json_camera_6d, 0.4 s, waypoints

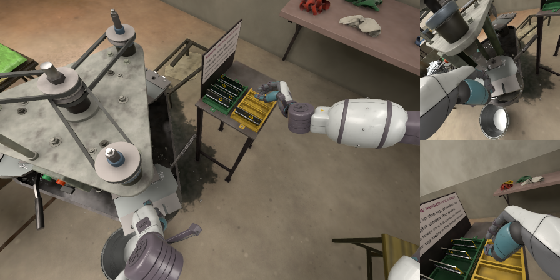R 223 -208 851, -63 -14 76, 55 -77 32, 14, tips 21 41 153, 29 75 154, 6 75 154. L -164 278 609, 1 56 83, 67 61 -42, 0, tips 45 -96 117, 40 -136 149, 7 -50 80. Base. Camera 1461, 8 -47 -88
{"right": {"position": [0.223, -0.208, 0.851], "rotation": [-0.540, -0.625, -0.564, 0.555, -0.768, 0.320], "gripper": 0.014, "thumb": [0.021, 0.041, 0.153], "index": [0.029, 0.075, 0.154], "middle": [0.006, 0.075, 0.154]}, "left": {"position": [-0.164, 0.278, 0.609], "rotation": [0.743, -0.562, 0.365, 0.669, 0.613, -0.420], "gripper": 0.000, "thumb": [0.045, -0.096, 0.117], "index": [0.040, -0.136, 0.149], "middle": [0.007, -0.050, 0.080]}, "base": [0.000, 0.000, 0.000]}

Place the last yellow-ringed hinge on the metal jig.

{"right": {"position": [0.240, -0.087, 0.797], "rotation": [-0.575, -0.668, -0.472, 0.554, -0.743, 0.377], "gripper": 0.015, "thumb": [0.021, 0.040, 0.153], "index": [0.029, 0.075, 0.154], "middle": [0.006, 0.075, 0.154]}, "left": {"position": [-0.165, 0.278, 0.609], "rotation": [0.743, -0.561, 0.365, 0.670, 0.613, -0.419], "gripper": 0.000, "thumb": [0.045, -0.095, 0.118], "index": [0.040, -0.136, 0.149], "middle": [0.007, -0.050, 0.080]}, "base": [0.000, 0.000, 0.000]}
